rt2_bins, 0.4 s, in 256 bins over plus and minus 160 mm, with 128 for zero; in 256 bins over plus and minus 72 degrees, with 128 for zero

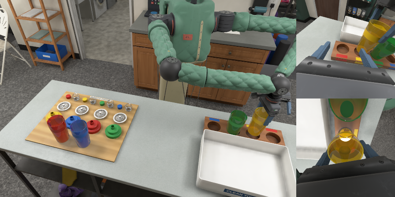R 812 176 179, 0 0 -100, -99 15 0, 85. L 766 319 152, 85 -39 -34, -42 -91 0, 92. Base. Camera 1441 -554 987, -73 14 -67, 18 98 1

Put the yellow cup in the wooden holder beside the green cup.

0 128 128 118 128 128 128 73 128 128 128 128 128 128 42 128 128 128
